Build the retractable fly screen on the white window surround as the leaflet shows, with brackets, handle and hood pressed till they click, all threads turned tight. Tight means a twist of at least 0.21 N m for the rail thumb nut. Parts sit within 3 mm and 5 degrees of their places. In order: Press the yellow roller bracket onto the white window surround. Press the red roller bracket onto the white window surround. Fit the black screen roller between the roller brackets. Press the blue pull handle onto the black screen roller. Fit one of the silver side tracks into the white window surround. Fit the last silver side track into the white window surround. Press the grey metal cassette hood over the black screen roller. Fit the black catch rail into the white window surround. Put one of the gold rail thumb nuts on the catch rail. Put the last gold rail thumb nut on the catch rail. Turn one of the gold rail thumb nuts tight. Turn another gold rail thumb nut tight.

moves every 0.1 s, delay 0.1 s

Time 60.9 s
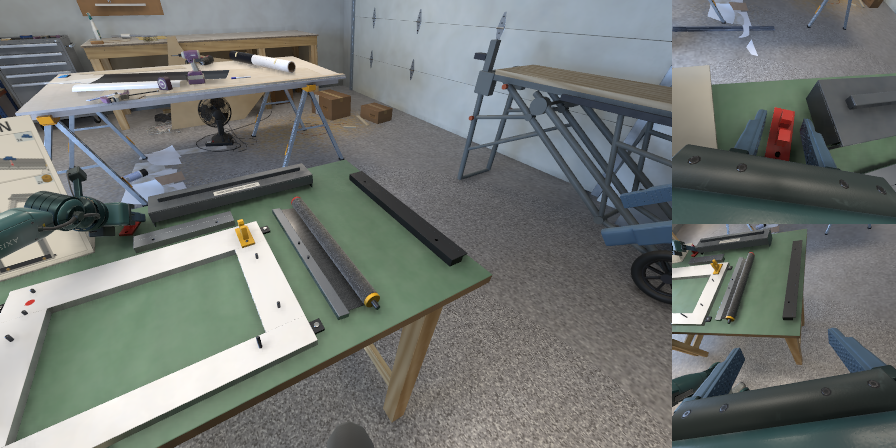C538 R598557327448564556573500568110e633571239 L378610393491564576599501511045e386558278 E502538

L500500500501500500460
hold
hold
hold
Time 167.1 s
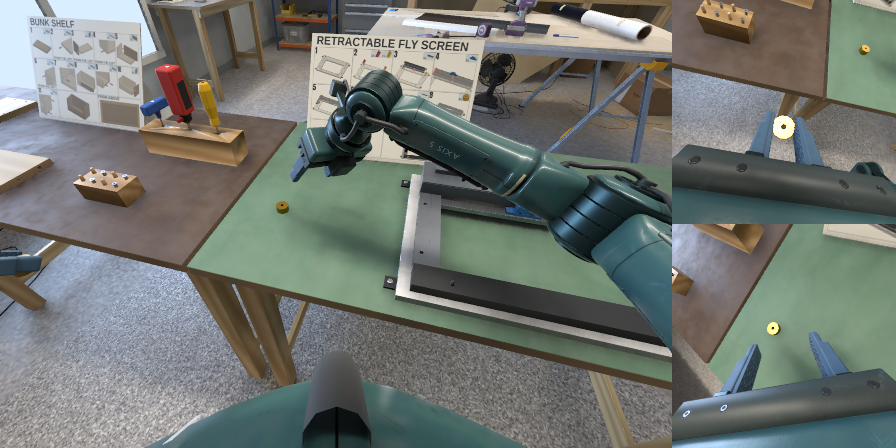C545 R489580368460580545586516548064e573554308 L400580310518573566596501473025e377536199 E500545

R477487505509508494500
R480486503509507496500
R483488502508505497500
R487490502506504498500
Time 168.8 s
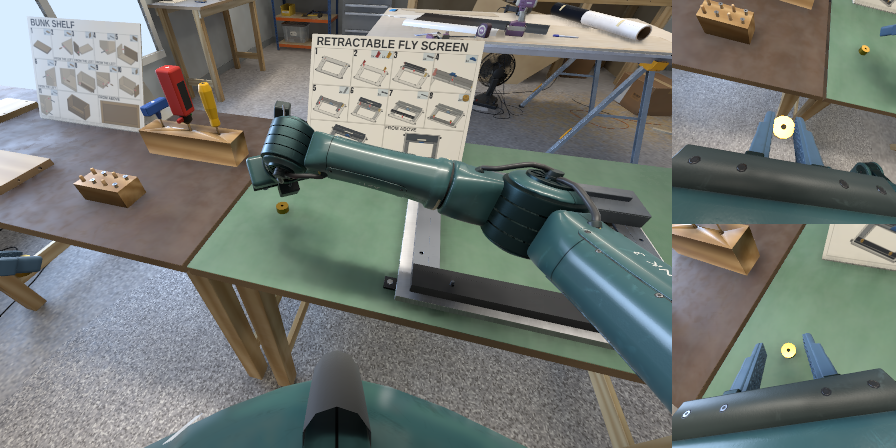C545 R476592370476573564593500536046e559559308 L400580310518573566596501473025e377536199 E500545

R499520500
R500511500
hold
hold
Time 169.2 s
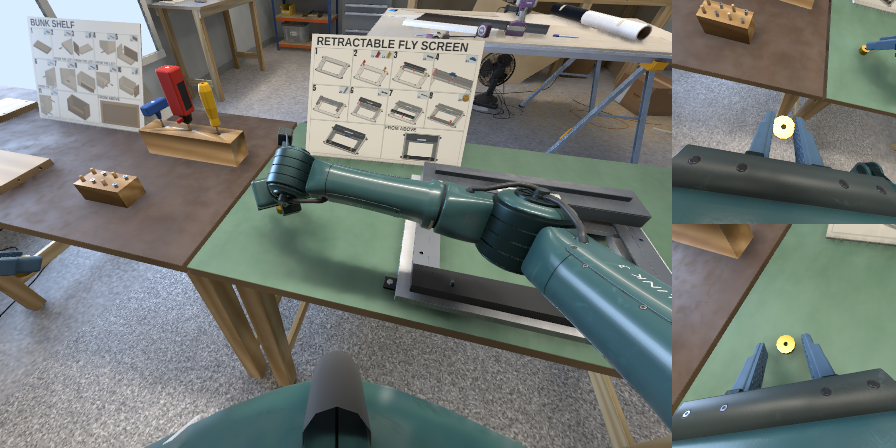C545 R476599370475573564593500536046e559562307 L400580310518573566596501473025e377536199 E500545

hold
R498508505501500500500
R496517509
R495519508
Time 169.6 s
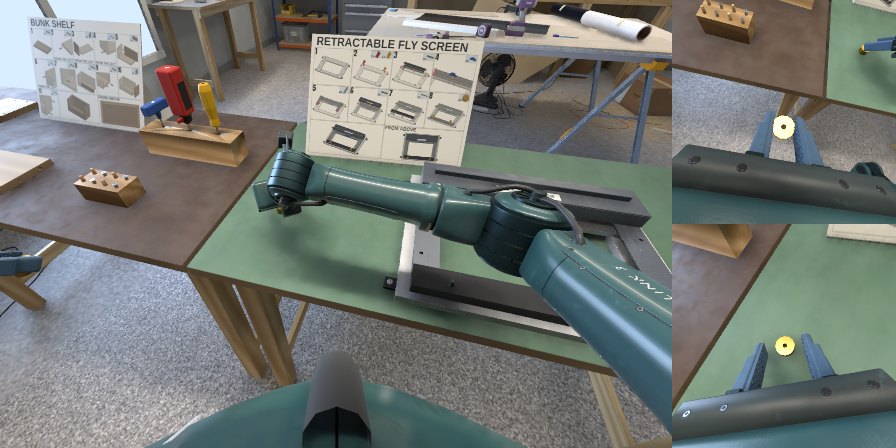C545 R475603372476573564593500536046e557563307 L400580310518573566596501473025e377536199 E500545

R497515506
R499508503
hold
hold
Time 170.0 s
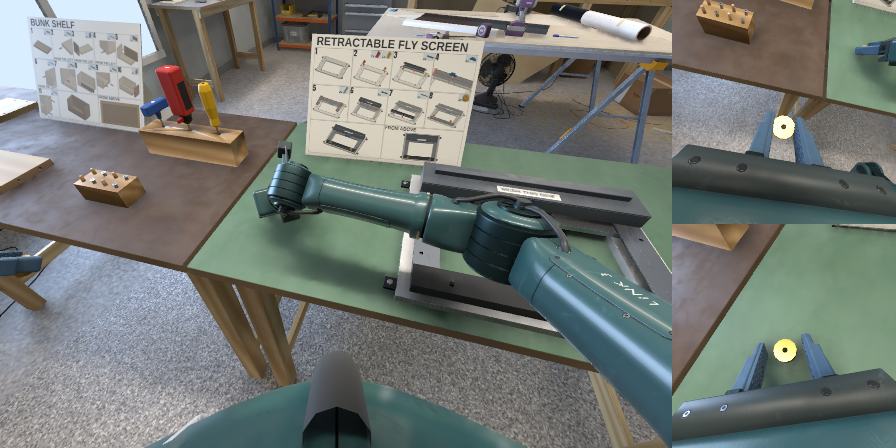C545 R474607373475572564593500536046e555565306 L400580310518573566596501473025e377536199 E500545

R500501500500500500460
R500501500500500500460
R501501501500500499460
R502501501500500499466
hold
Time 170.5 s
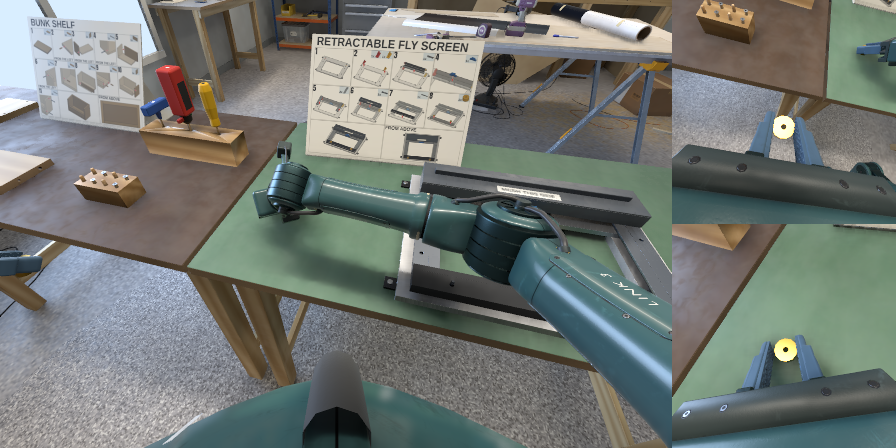C545 R474607373475572564593500536026e555565306 L400580310518573566596501473025e377536199 E500545

hold
hold
hold
R502487503 L514498506
R505472506500501500500 L528496512
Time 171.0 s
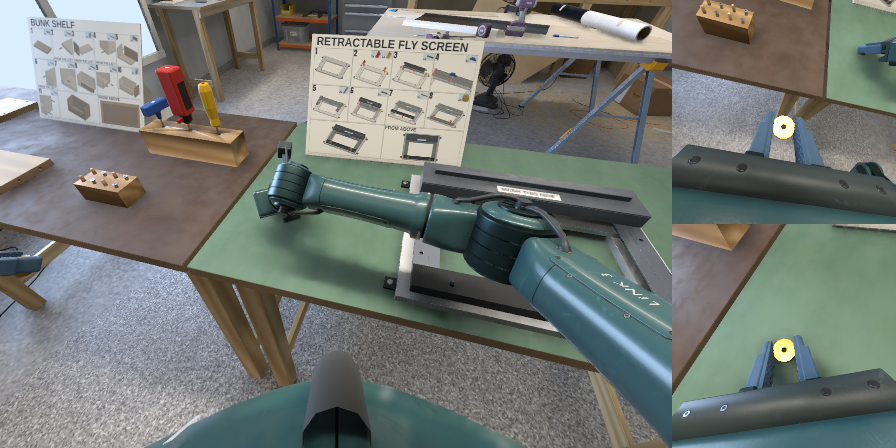C545 R474607374476573564593499536025e555565306 L400580310518573566596501474025e377536199 E500545

R509460512 L539495517
R515457515500501500500 L545495519
R519456516500501500500 L548495519
R524459513500502500500 L549495518
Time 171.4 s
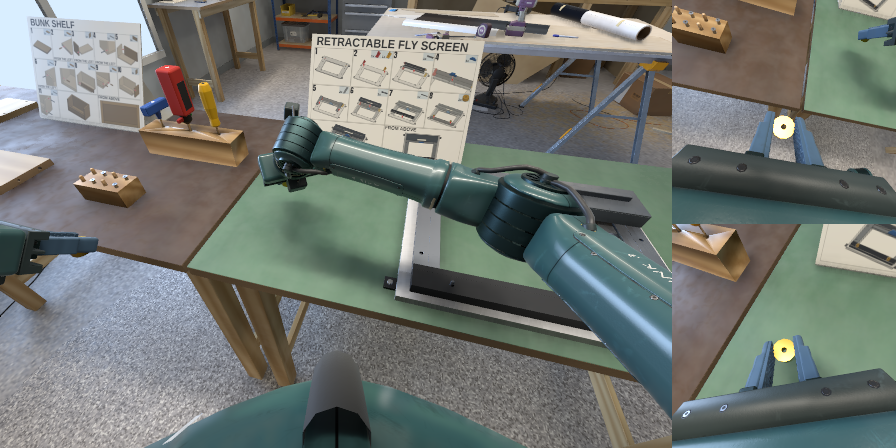C545 R481586380476572565594500534025e560554309 L421577318518573566596501473025e371537219 E500545

R532466503 L550495516
R540476493500501500500 L550495513
R544487484499502500500 L551496511
R545495478 L552497508500500500500e514503569
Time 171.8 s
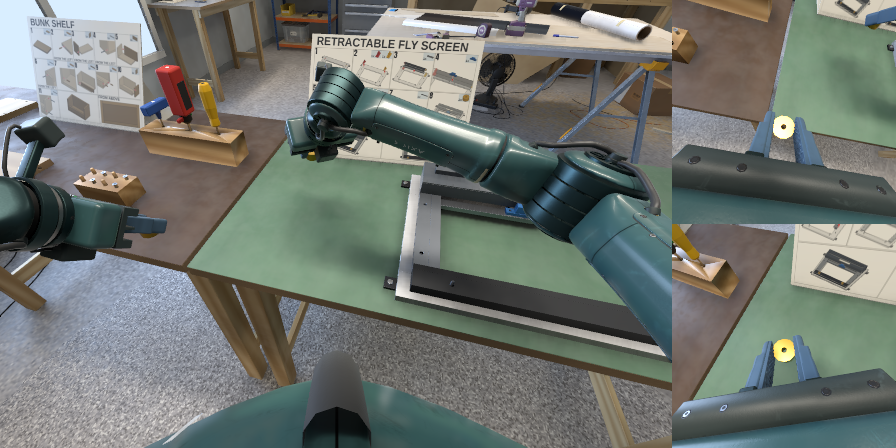C545 R495575378478572565595500533025e570550309 L441575324518573566596501473025e370539239 E500545

R545500476 L552499505e521501567
R546501475500501500500 L552499503e530500566
R545501475499502500500 L553500501
R545501475499502500500 L552500500
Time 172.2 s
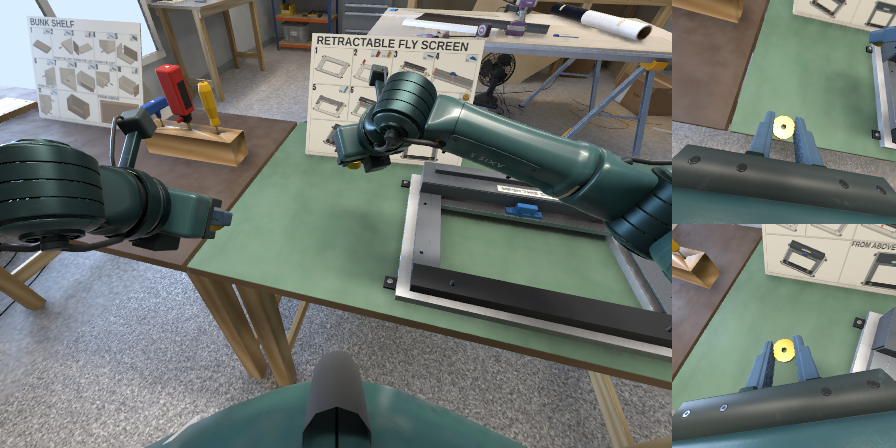C545 R518574366479572566595500530025e596552301 L467574326518573566596500473025e383540276 E500545

R545501475 L552500500
R545502475499501500500e542497470 L553500500
R545501475499502500500e541493467 L553500500
R545501475e538496463 L553500499
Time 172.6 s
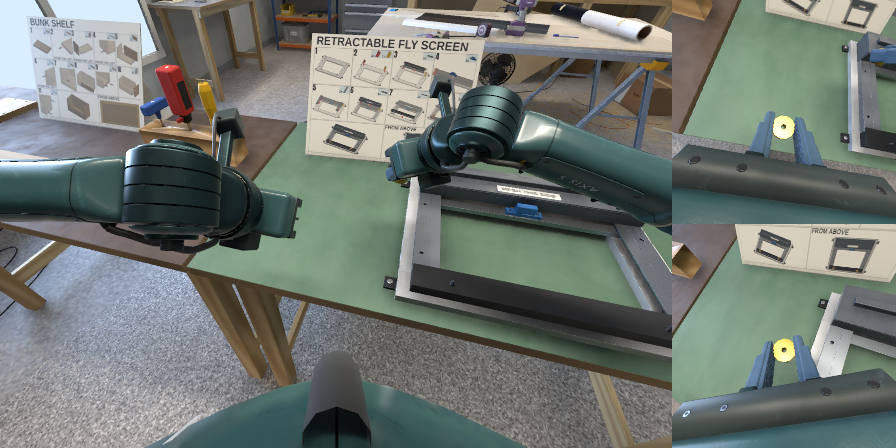C545 R535574357480572566596500529025e610552292 L488575326518573566596500473025e399541294 E500545

R545501475500501500500e537496458 L553501499
R545501475500501500500 L553502498
R544500476499502500500 L551505495
R545500476 L550509492e554500511
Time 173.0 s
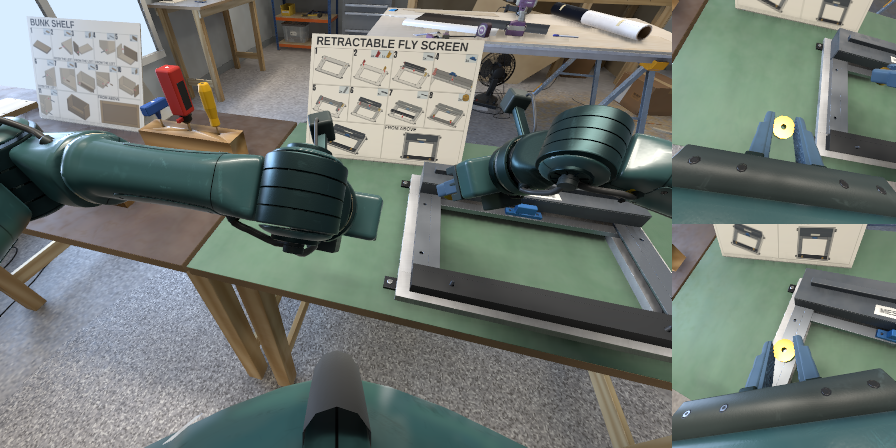C545 R558575344482573566597500526025e630548268 L514576325518573566596500473025e431541309 E500545

R545500476500501500500 L549513489e553503506
R545500475500501500500 L547516486
R544499476500502500500 L544521483500500500500
R544500476 L541525481
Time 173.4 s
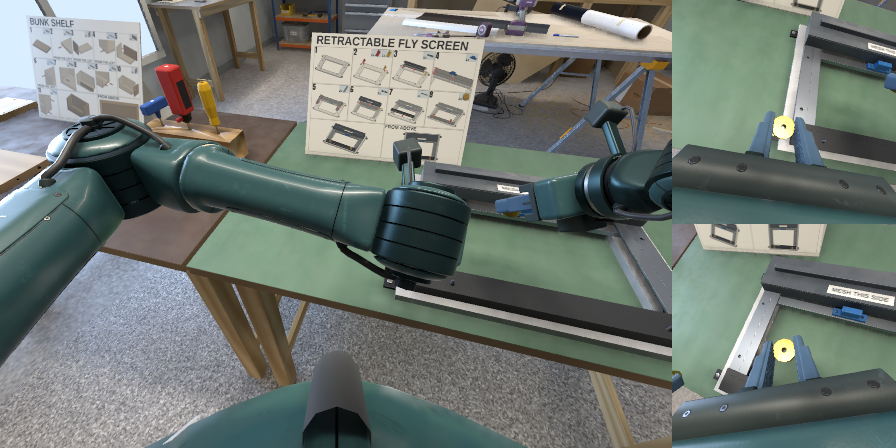C545 R576574335483572567597499525025e637543249 L533582320518573566596500473025e449542310 E500545

R545500476500501500500 L537526480
R545501475 L533525480
R544503474500502500500 L526520484
R542505472e487483450 L518513489
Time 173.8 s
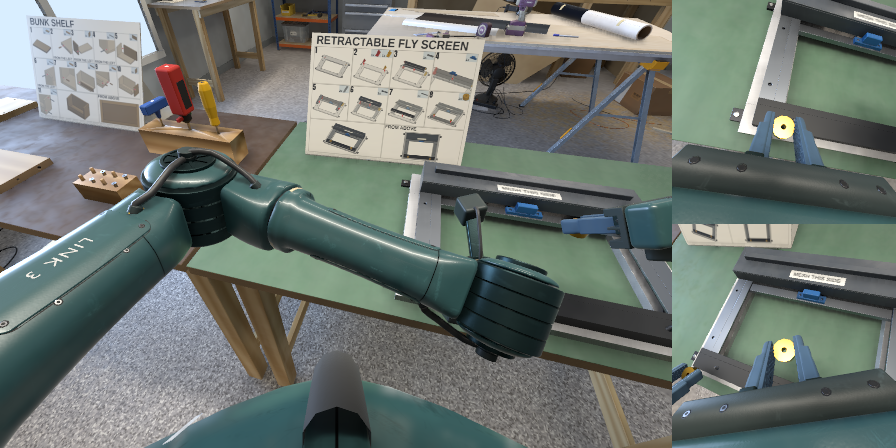C545 R598575322485572567597499523025e637530217 L550593311518573566596500474025e471550306 E500545

R539510470499502500500e485486455 L508506495
R536514468e483489459 L502502499
R533519466500502500500e481491461
R529521465e481496465
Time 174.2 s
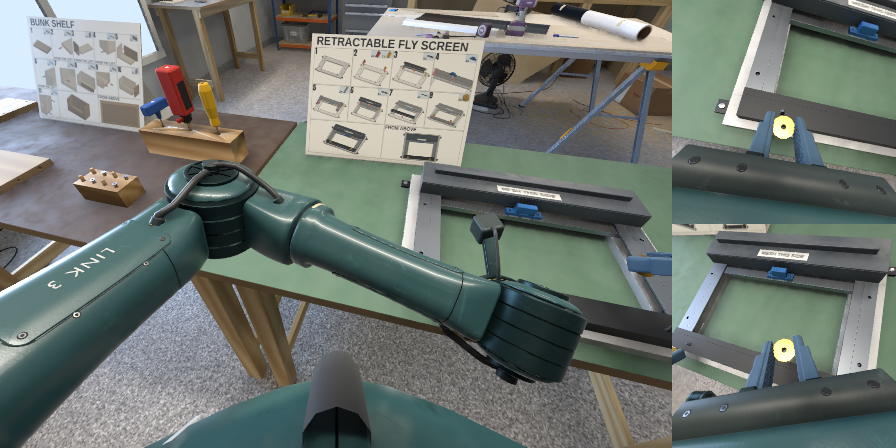C545 R614581308486573567598500520025e630525198 L552595309518573566596500473025e473551305 E500545

R525523465500501500500e482501470
R521524467499501499500e484504475
R515520475499501499500
R509513483
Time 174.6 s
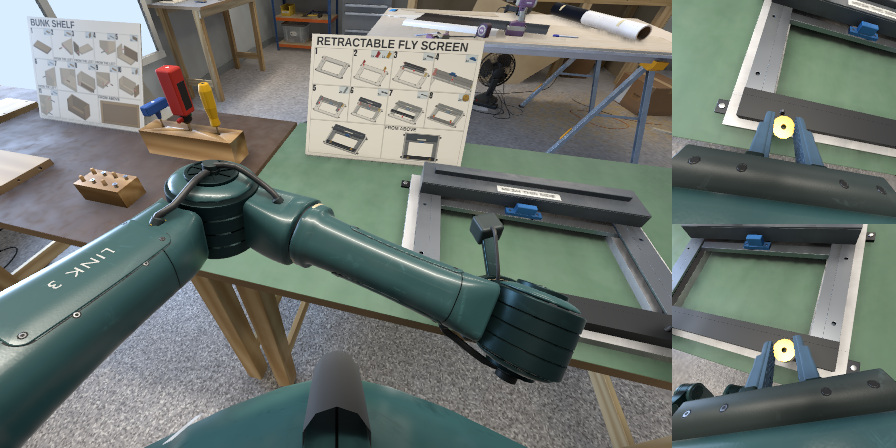C545 R624591294488573567598500518025e623527186 L552596309518573566596500473025e473551305 E500545

R504507492
R501502498
R500500500
hold
R500500502 L500500501
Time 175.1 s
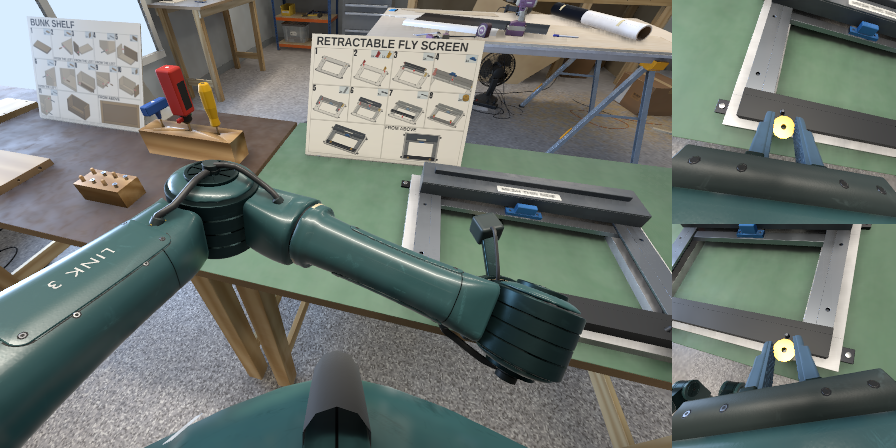C545 R625593292488573567598500518025e622528185 L552596309518573566596500473025e473551305 E500545

R500500511 L501500508
R500501519 L502500516
R500505516 L502501516
R500508509 L501502511
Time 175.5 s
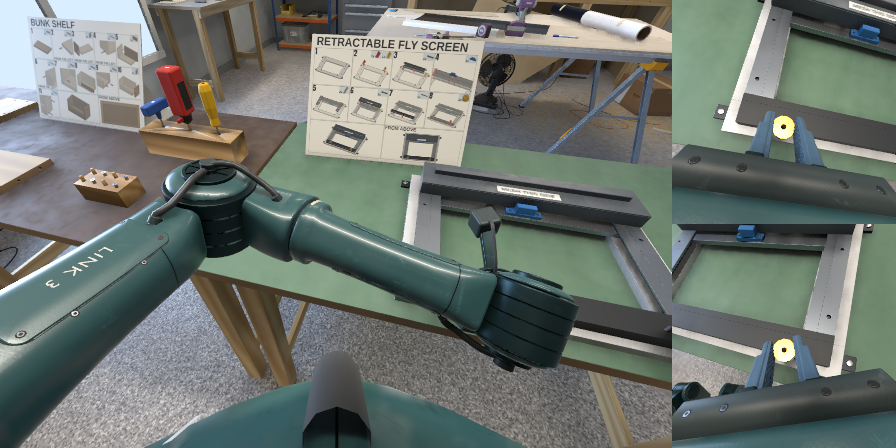C545 R625594297488573567598500519025e626527191 L552596314518573566596500473025e472550305 E500545

R500505503 L501501505
hold
R500500500 L500500500
hold
hold
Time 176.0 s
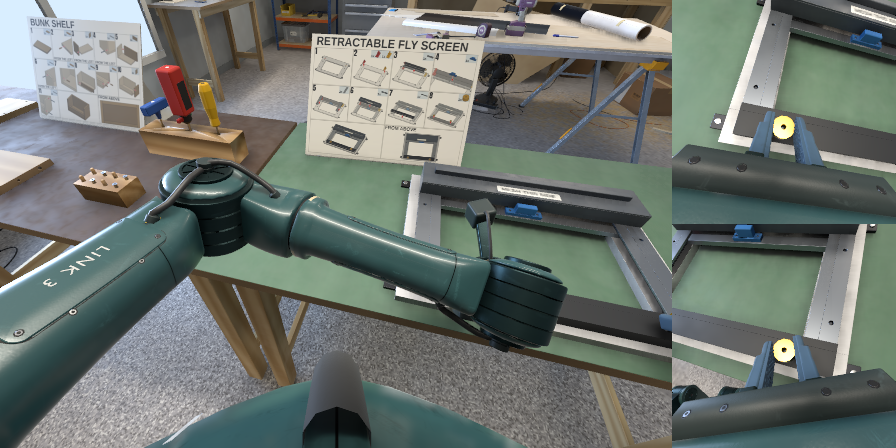C545 R625596299488573567598500518025e627527192 L553596316518573566596500473025e472550305 E500545

R500502500 L500502500
R500503500 L500503500
R500503500 L500503500
R501503500500501500500 L500503500500501500500
R501503499500508500500e500492504 L500503500500508500500
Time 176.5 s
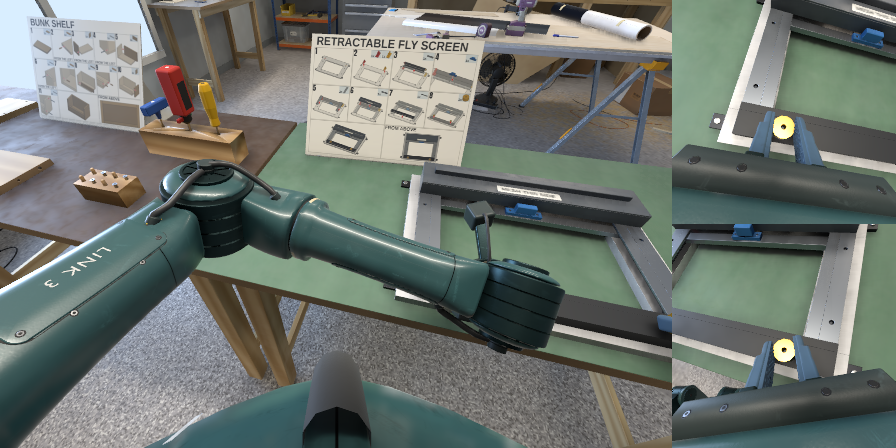C545 R625597299488573567598500518025e627527193 L553597316518573566596500473025e472551305 E500545

R501503499500515500500e499492501 L501502500500515500500
R500502499499517501500 L501502500500517500500
R500502499499517501500 L501501500500518501500
R500502499499518501500 L501500499500518501500
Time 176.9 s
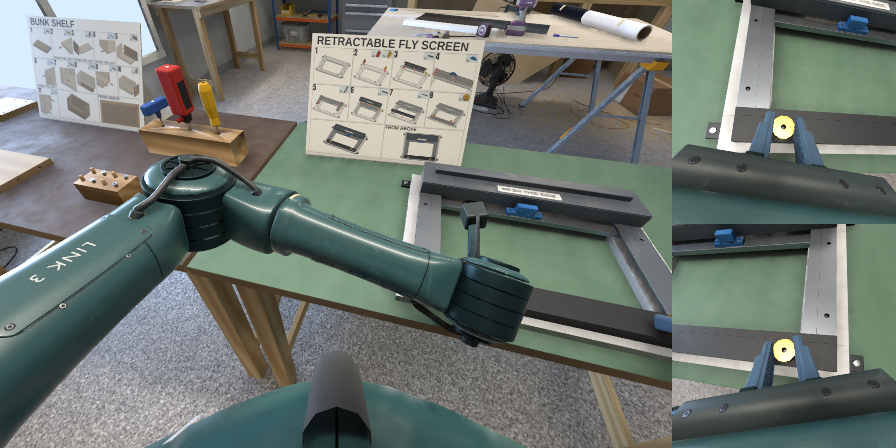C545 R625597299503573568600499497025e627528192 L553598316532573560588500453025e463550308 E500545

R500502499499517501500 L500500500500517500500
R500502499500511501500 L500500500500510500500
hold
hold
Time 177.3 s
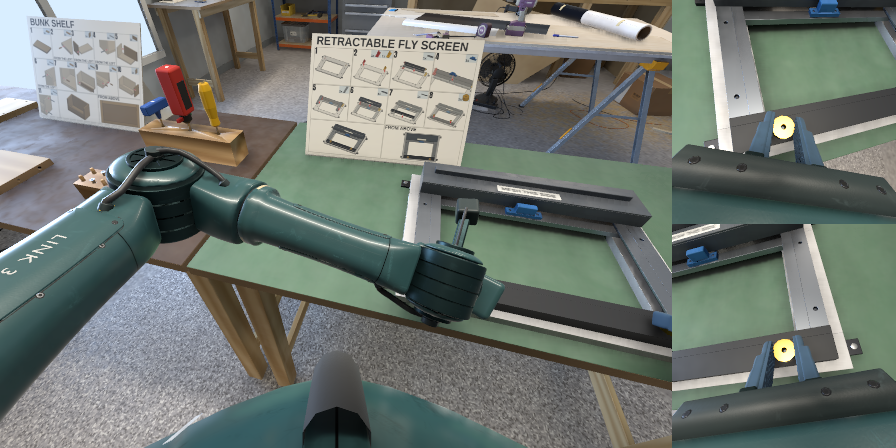C545 R626597299516572567597500477025e627535191 L554598316544573553577500437025e458549309 E500545

hold
R500501500500500501513 L500500500500500501513
R501501500499500501500 L500500499499500501500
R502501500494500502500 L500501498495500504500
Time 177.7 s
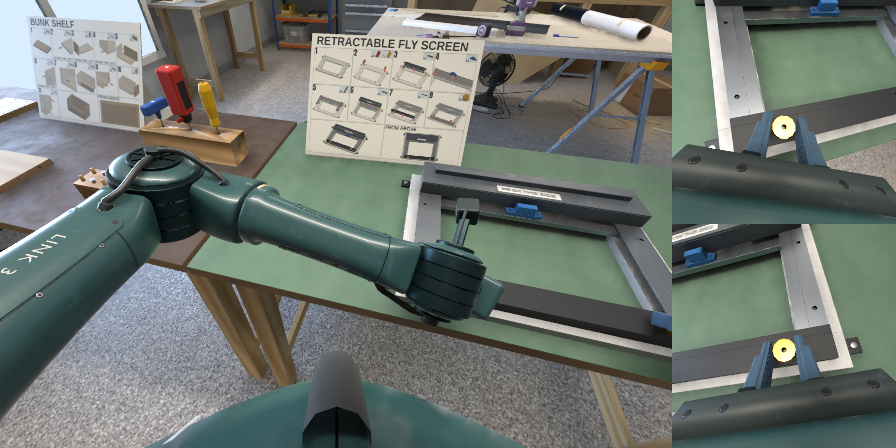C545 R626597299516573566597500477037e627535191 L554598315543573552577500437038e458549309 E500545

R501500499488500504500 L500502498490500507500
R500501499485500504500 L500501498487500509500
R499501499485500504500 L499500498487500510500
R499500498484500504500 L499499498487500510500
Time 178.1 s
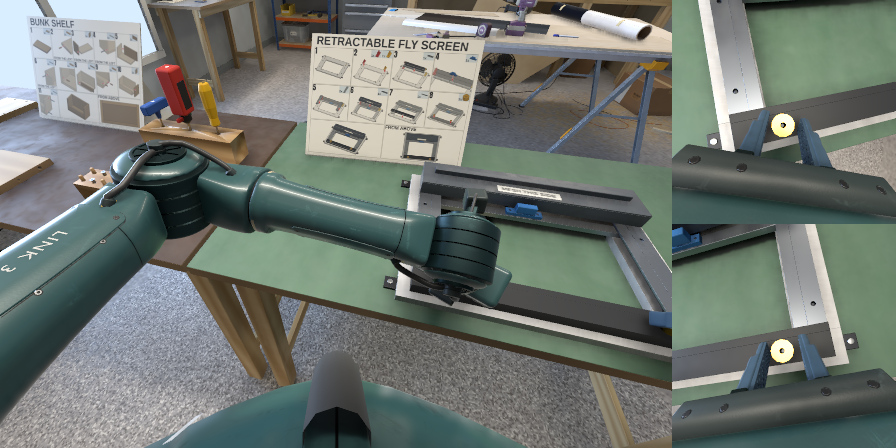C545 R626598298511586550597501476038e631531199 L553599315532586539578499437038e461547309 E500545

R500500498484500504500 L499499498487500510500e513492498
R500500498484500503500 L499500498487500510500
R500501498484499503500 L499500498488501510500
R500501499484499504500 L499500498488500510500
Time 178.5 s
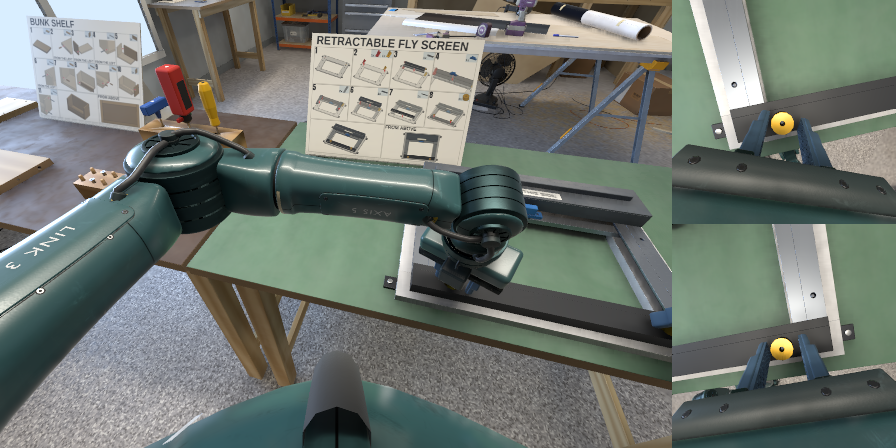C545 R626597297506596527597501477038e635531210 L553599314518596521577500437038e467544307 E500545

R500500499485500504500 L500500499487500510500
R500500499485500503500 L500500499487500510500
R500500500485496503500 L500500499489497509500
R500500500491478501500 L500500499493479505500
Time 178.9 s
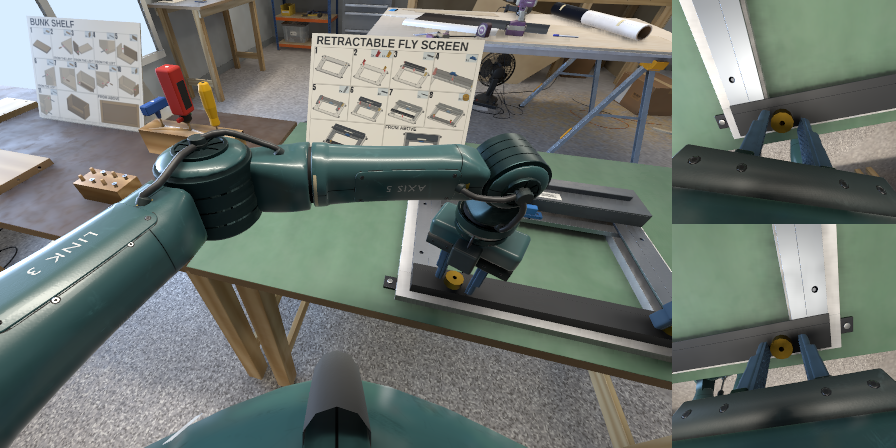C545 R626597297500600504598501479038e638534221 L553599314502600502579500438038e476544305 E500545

R500500500498459499500 L500500500497459501500
R500500500500451499500 L500500500499450500500
R500500500500449500500 L500500501500449500500
R500500500501449500500 L500500500500449500500
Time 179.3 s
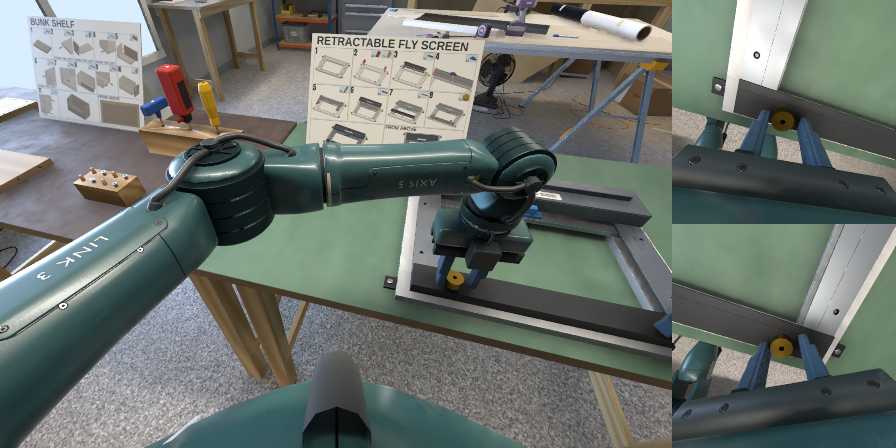C545 R626597297499600501589500546038e639534223 L553599314501600500600499503038e477545304 E500545

R500500500501449500500e501504499 L500500500500449500500
R500500500501449499500 L500500500499449500500
R500500501501449499500 L500501500499452500500e501504500
R500501499500449499500 L499501500500471501500
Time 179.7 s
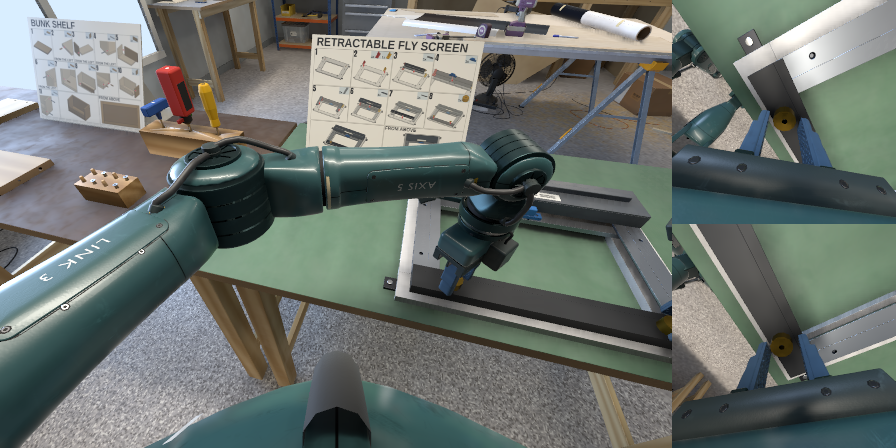C545 R625598297500600502530498595038e639535223 L553599314501600500570499572038e477546304 E500545

R500499500500449500500 L500499500500491501500
R500499500501449500500 L500499500500499500500
R500501500501449500500
R500500500500449500500
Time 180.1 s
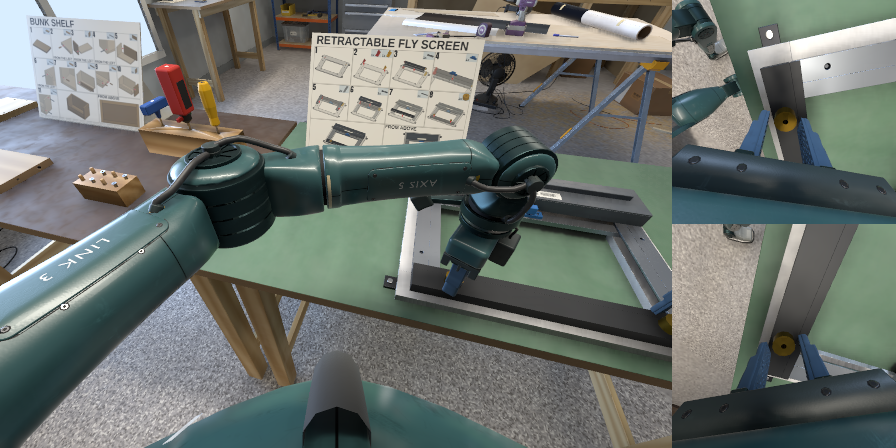C545 R625597297500600502462498593038e639535223 L553599314501600500563499577038e477546304 E500545

R500500500500449499500
R500500500501449499500
R500500500501453500500
R500500500500471500500
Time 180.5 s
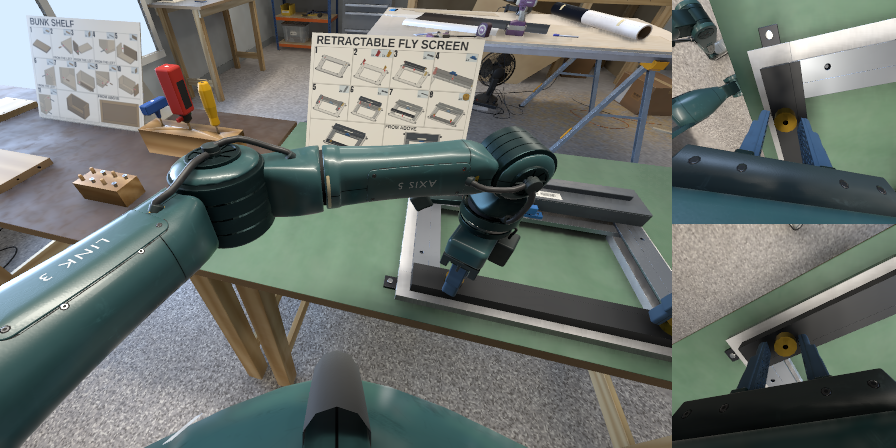C545 R625597297500600502405499532038e639534223 L553599314501600500563499577038e477546304 E500545

R500500500500490500500
R500500500
hold
R500500500500501500483 L500500500500500500483
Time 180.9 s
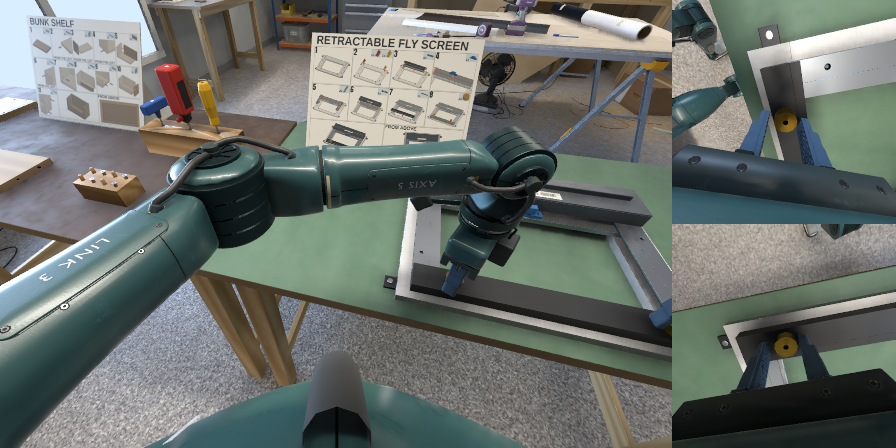C545 R625597297499600502403499523038e639534223 L553599314501600500564499577038e477546304 E500545

hold
hold
hold
R503500499500504499500 L500500499500503500500
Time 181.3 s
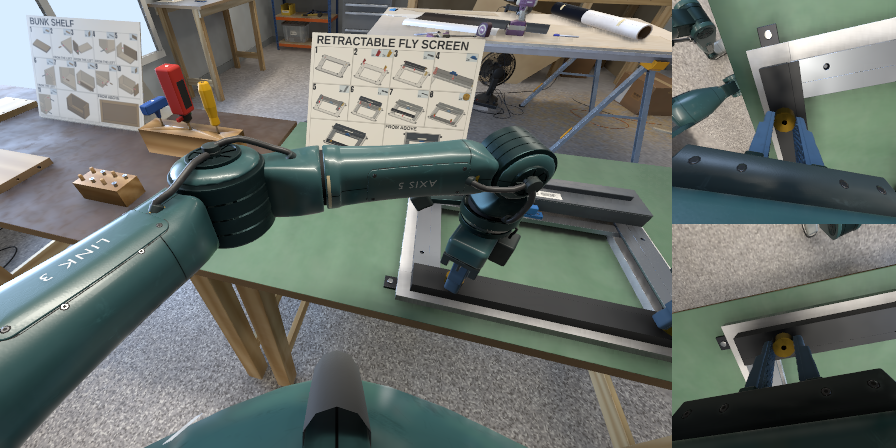C545 R625597297499600502403499523025e639534223 L553599314501600500563499577025e477546304 E500545

R503500499499523499494 L500500499500522500500
R503500499499544500500 L500500499500542500494
R502500499499554500500 L500500499500550500500
R502500500499555500500 L500500500501551500500
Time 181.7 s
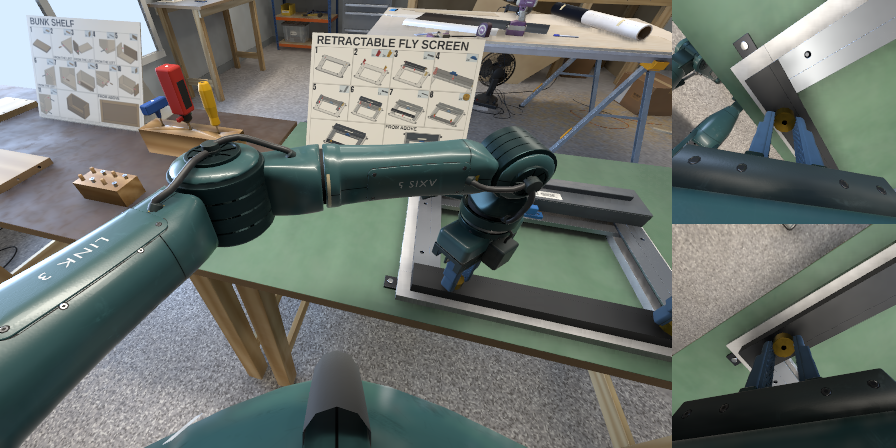C545 R625597297500600502430498571025e639534223 L553599314501600500594499535025e477545304 E500545

R502500500499555500500e501503499 L501500500501552500500
R502500500499555500500 L501500500501552500500
R502500500499555501500 L502500500501552499500
R502500500499555501500 L502500500501552499500
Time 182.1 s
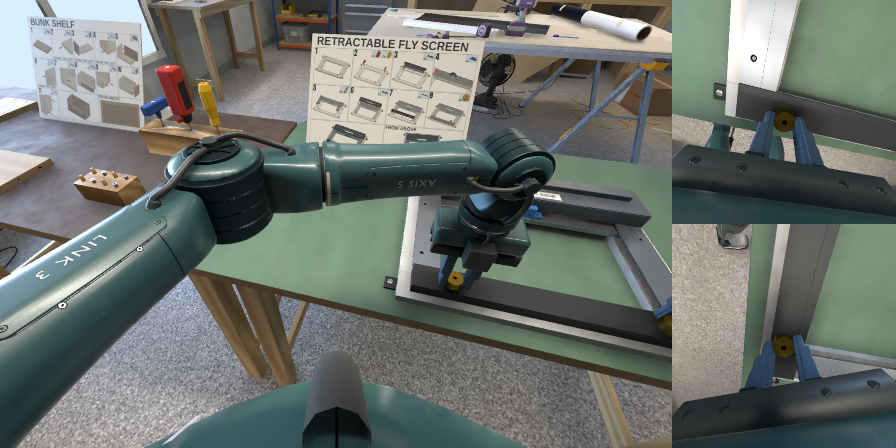C545 R625598297499600502505498600025e639535223 L552599314500600500590500457025e477544304 E500545

R502500500499555500500 L503500500501552499500
R502500501499555500500 L503500500500552499500
R502500501499555500500e501504501 L504500499500552499500
R502500501499555500500 L504500499500552499500
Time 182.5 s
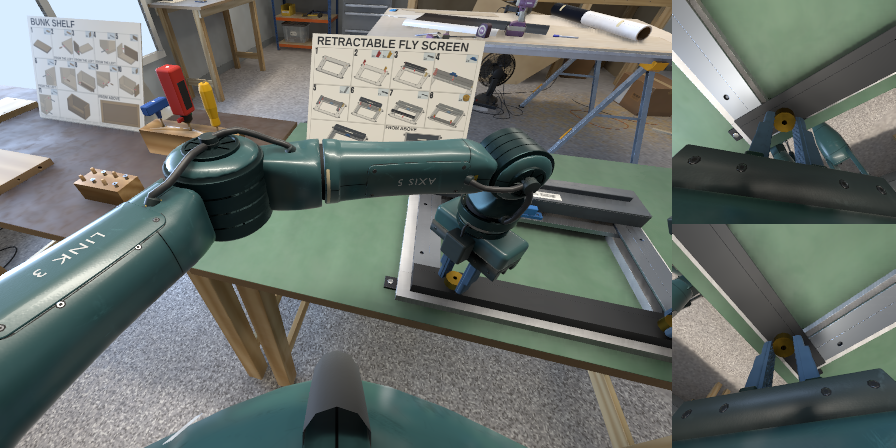C545 R625598297500600502577499564025e639535223 L552600314500600500533500406025e477543304 E500545

R502500501500556500500 L504499498500552498500
R502500502500556501500 L505499498500552498500
R503500502500555501500 L505499497500552499500
R503500502500555500500 L505499497500552499500
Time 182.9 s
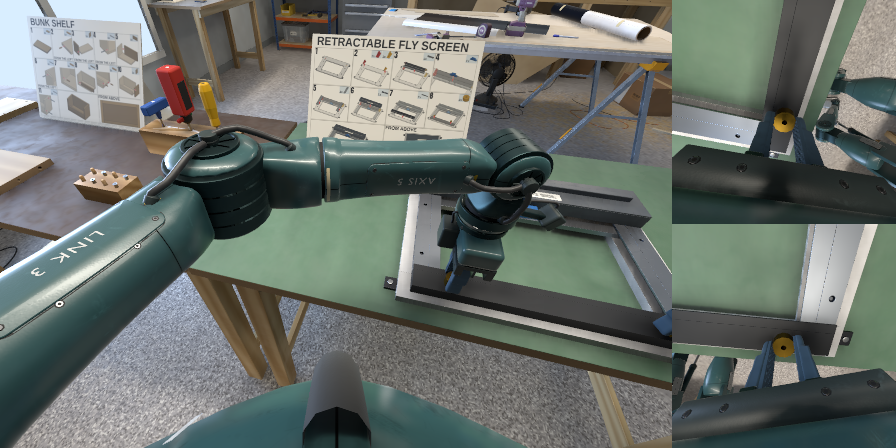C545 R625598297499600501599501485025e639535223 L552600315500600501456501410025e477542304 E500545

R503500502500556500500 L504499496500553499500
R503500502500556500500 L504499496499553499500
R504500502500555500500e500502501 L504499495499552499500
R504500501500555500500e500503500 L503499495499552499500
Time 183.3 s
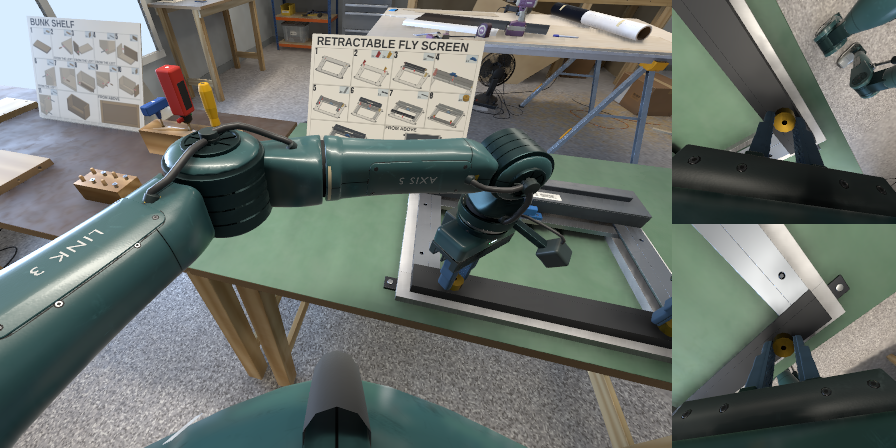C545 R625598297499600501556502417025e639534223 L552599315500600501405501468025e477542304 E500545

R504500501500556500500e500502500 L503499495499553499500
R504500501500556500500 L502499495499553499500
R504500501499555499500 L502499495499552500500
R504500500499555499500 L501499495499552500500
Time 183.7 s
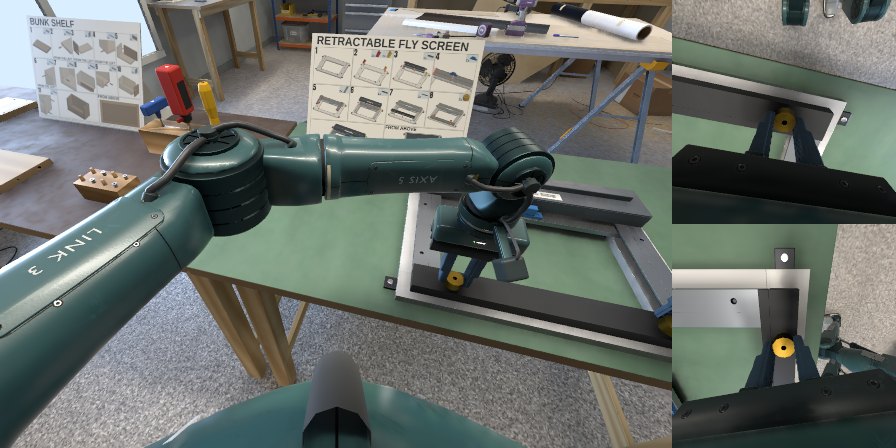C545 R625598297499600502476501403025e639534223 L553600315501600502411500546025e477541304 E500545

R504500500499556500500 L501499495499552500500
R504500500499552500500 L500499495499548500500
R504500500499533500500 L500499496499531500500
hold
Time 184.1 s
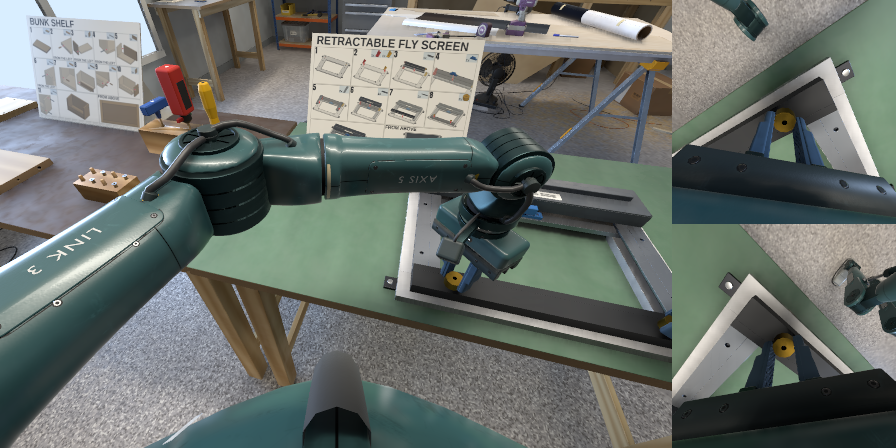C545 R625598297499600502420500441025e639534223 L553600314502600501457500590025e477541304 E500545

R504500500500502499500
hold
hold
R500500500500500500500 L500500500500500500500
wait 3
R500500499500500500511 L500500499500500500511
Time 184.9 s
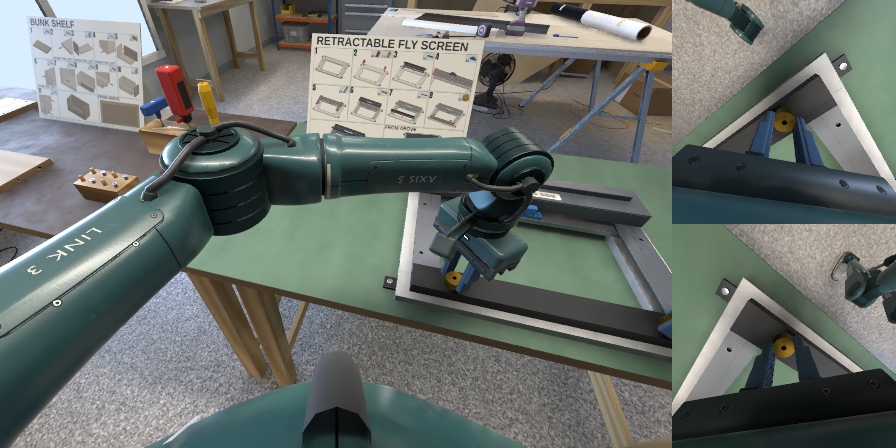C545 R625598297499600502419500442025e639534223 L553600315502600501459500591025e477541304 E500545

hold
L500500500
hold
R500500501500499500500 L500500501500498500500
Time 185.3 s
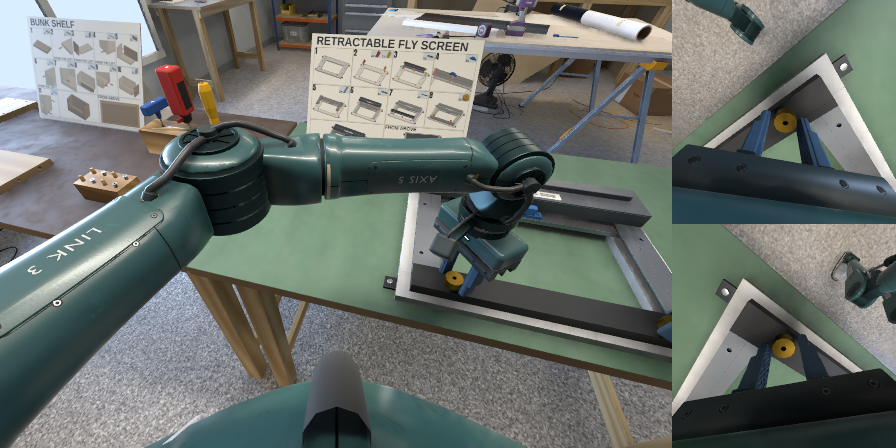C545 R625598297499600502419500442036e639534223 L553600314502600501459500591036e477541304 E500545

R502500500500482499500 L500500499499481501500
R503500500501460499500 L500499497499459501500
R503500500501449499500 L500499497500448500500
R501500500501446499500 L500500499500446500500
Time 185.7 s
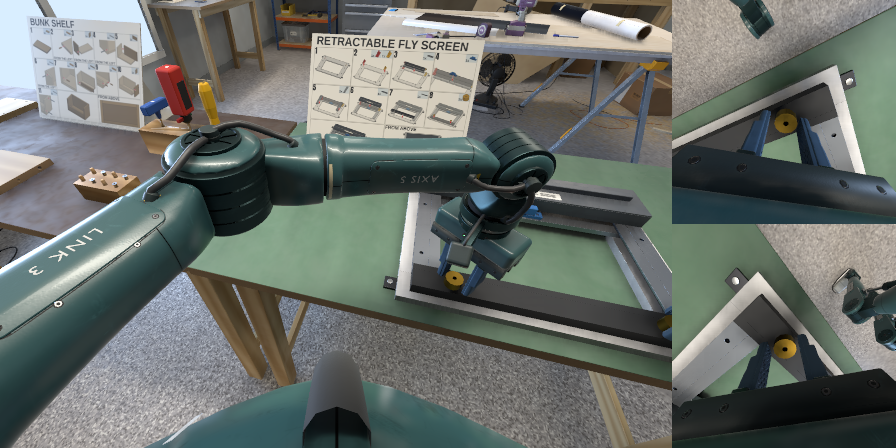C545 R625598297499600502448501414036e638533223 L553599314501600500425500567036e477541304 E500545

R500500500500445500500 L500500500499446500500
R500500500500446500500 L500500500499446500500
R500500500501446499500e500502500 L500500500499446500500
R500499500501446499500 L500500500500446500500
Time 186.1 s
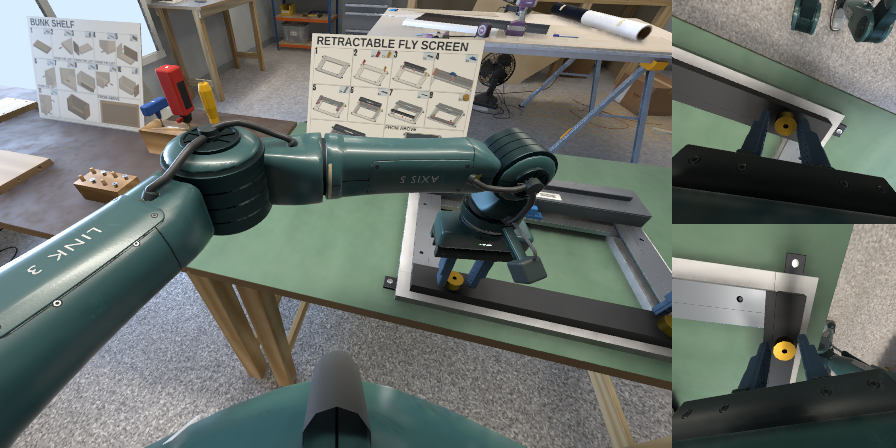C545 R626598297499600501528502404036e638534223 L553599314501600500401501490036e477541304 E500545

R500500500501446500500 L500500500500445500500
R500500500501445500500 L500500500499445500500
R500500500501445499500 L500500500499446500500e500504500
R500500500500446499500 L500500500500446500500
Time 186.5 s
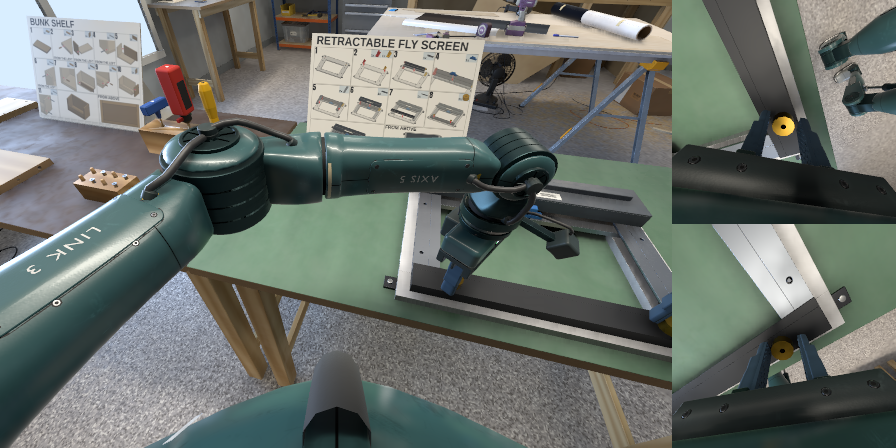C545 R626598297500600502590501457036e638533223 L553599314501600500441501419036e477542304 E500545

R500500500500446500500 L500500500500446500500
R500500500501446500500e500502500 L500500500499446500500
R500500500501446500500 L500500500499446500500
R500500500501446500500 L500500500500446501500
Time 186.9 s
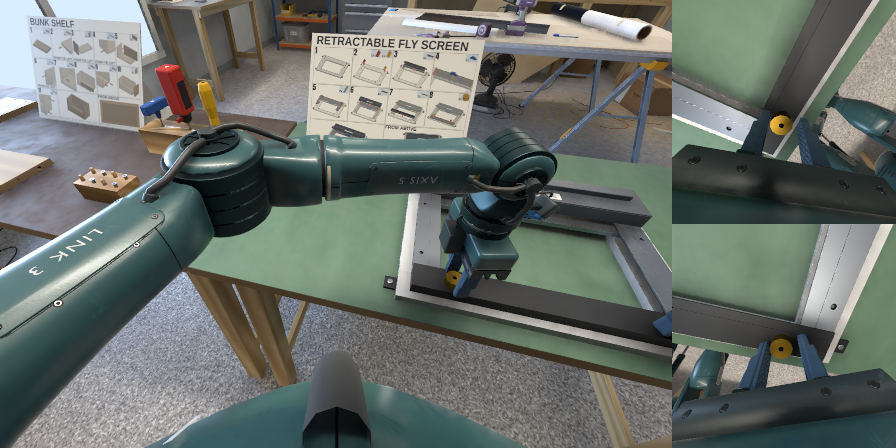C545 R626598297500600502592500538036e639534223 L553599314501600500520500402036e477542304 E500545

R500500500501446499500 L500500500500446501500
R500500500501445499500 L500500500499445500500
R500500500500446500500e500503500 L500500500499446500500e499504499
R500500500500446500500 L500500500500446500500
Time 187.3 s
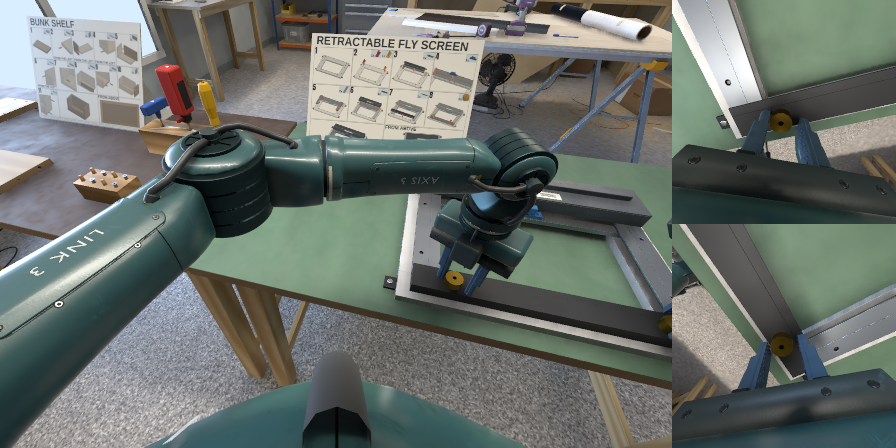C545 R626598297500600502533498594036e639534223 L553599314501600500586499450036e477543304 E500545

R500500500501446499500 L500500500500446500500
R500500500501445499500 L499500500500445500500
R500500500500446500500 L500500500499446500500
R500500500500446500500 L500500500499446500500
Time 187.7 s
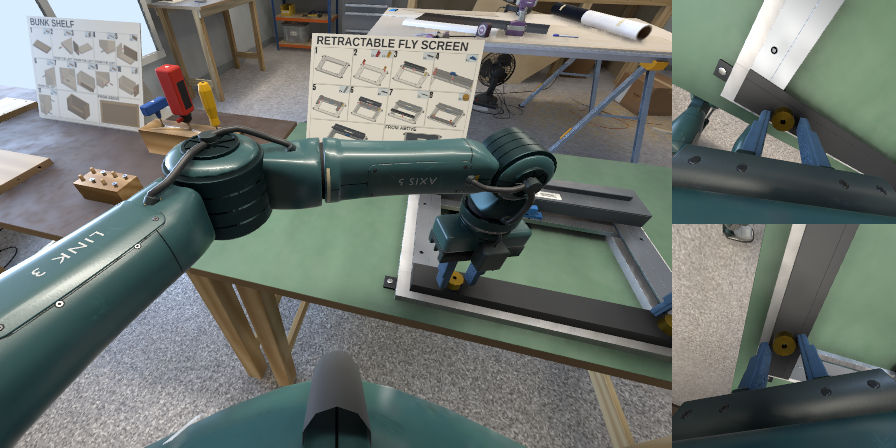C545 R626598297500600502452498588036e639533223 L553599314501600501595499530036e477543304 E500545

R500500500501446500500 L500500500499446501500
R500500500501447499500e500502500 L500500500499447501500e501504499
R500500500500465499500 L500500500500465500500
R500500500500486500500 L500500500500486500500
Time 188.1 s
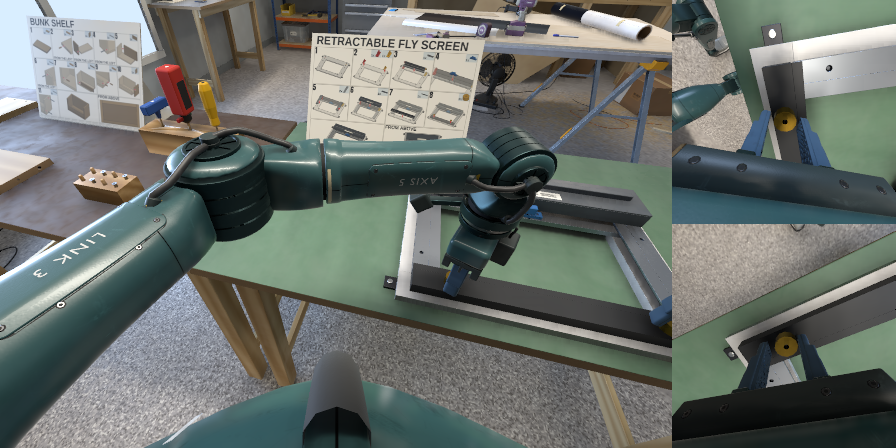C545 R626598297500600502404499529036e638534223 L553599314501600500546500589036e477544304 E500545

L500500500
R500500500
hold
R498500501
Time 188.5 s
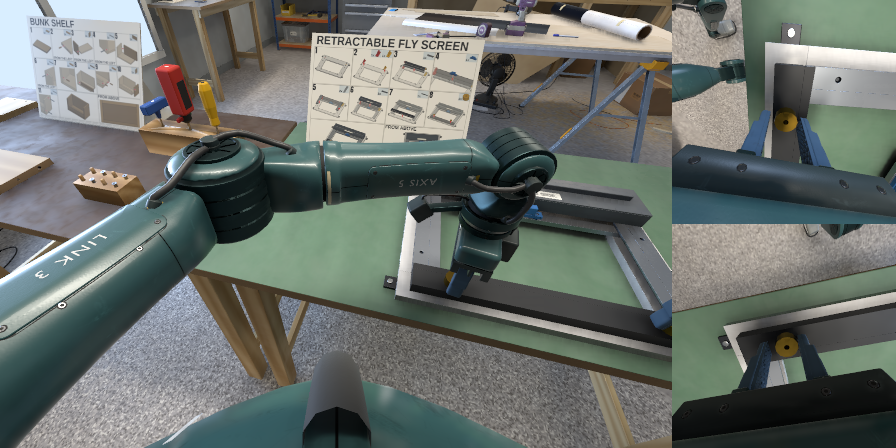C545 R626598297500600502403499523036e638534223 L553599314501600500541499591036e477544304 E500545

R497500501500500500485 L500500500500500500485
hold
hold
hold
